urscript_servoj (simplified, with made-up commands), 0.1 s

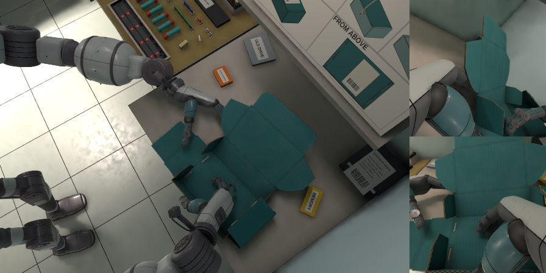R joints 51 37 -19 92 69 -73 22, 739 -234 42, -26 55 -79, 96 17 -20, 87, tips 22 7 155, 30 113 156, 7 116 154. L joints 63 23 -49 75 99 -31 22, 817 -87 43, -17 -94 -30, -98 15 8, 119, tips 21 14 152, 30 -130 153, 6 -130 154. Torso joints 465. Base. Camera 753 -398 934, 6 33 -94, 94 -34 -6
right: servoj([0.8855, 0.6533, -0.3261, 1.6048, 1.2000, -1.2779, 0.3835])
right: rq_move(68)
right: set_thumb([0.022, 0.007, 0.155])
right: set_index([0.030, 0.113, 0.156])
right: set_middle([0.007, 0.116, 0.154])
left: servoj([1.1013, 0.4068, -0.8515, 1.3135, 1.7354, -0.5409, 0.3829])
left: rq_move(0)
left: set_thumb([0.021, 0.014, 0.152])
left: set_index([0.030, -0.130, 0.153])
left: set_middle([0.006, -0.130, 0.154])
set_torso([0.465])
set_base([0.000, 0.000, 0.0000])

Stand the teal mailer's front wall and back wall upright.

right: servoj([0.9169, 0.6438, -0.3466, 1.5688, 1.2013, -1.3176, 0.3997])
right: rq_move(80)
right: set_thumb([0.022, 0.011, 0.155])
right: set_index([0.030, 0.111, 0.156])
right: set_middle([0.005, 0.113, 0.155])
left: servoj([1.1024, 0.4065, -0.8524, 1.3124, 1.7338, -0.5396, 0.3845])
left: set_index([0.029, -0.131, 0.154])
set_base([0.000, 0.000, -0.0002])
